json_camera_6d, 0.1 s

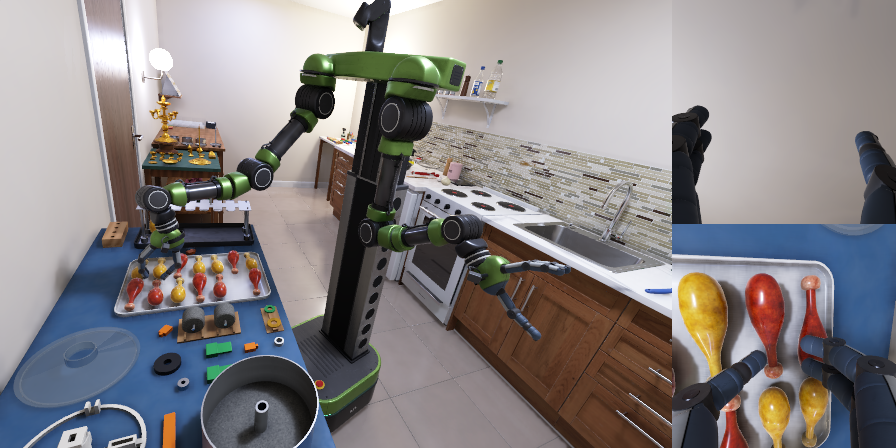R -550 151 922, -39 91 11, -79 -27 -55, 30, tips 0 -24 146, 12 23 146, -12 23 147. L 414 154 598, 48 34 -81, -11 94 33, 126, tips 0 75 145, 12 -74 147, -12 -74 147. Base. Camera 652, 15 -91 -39
{"right": {"position": [-0.550, 0.151, 0.922], "rotation": [0.471, 0.303, -0.828, -0.792, -0.269, -0.548], "gripper": 0.030, "thumb": [0.000, -0.024, 0.146], "index": [0.012, 0.023, 0.146], "middle": [-0.012, 0.023, 0.147]}, "left": {"position": [0.414, 0.154, 0.598], "rotation": [-0.870, 0.067, -0.489, -0.112, 0.939, 0.326], "gripper": 0.126, "thumb": [0.000, 0.075, 0.145], "index": [0.012, -0.074, 0.147], "middle": [-0.012, -0.074, 0.147]}, "base": [0.000, 0.000, 0.000]}

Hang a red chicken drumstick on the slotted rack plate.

{"right": {"position": [-0.550, 0.155, 0.924], "rotation": [0.471, 0.303, -0.828, -0.792, -0.268, -0.549], "gripper": 0.029, "thumb": [0.000, -0.023, 0.146], "index": [0.012, 0.022, 0.146], "middle": [-0.012, 0.022, 0.147]}, "left": {"position": [0.414, 0.154, 0.598], "rotation": [-0.870, 0.067, -0.489, -0.110, 0.939, 0.324], "gripper": 0.126, "thumb": [0.000, 0.075, 0.145], "index": [0.012, -0.074, 0.147], "middle": [-0.012, -0.074, 0.147]}, "base": [0.000, 0.000, 0.000]}
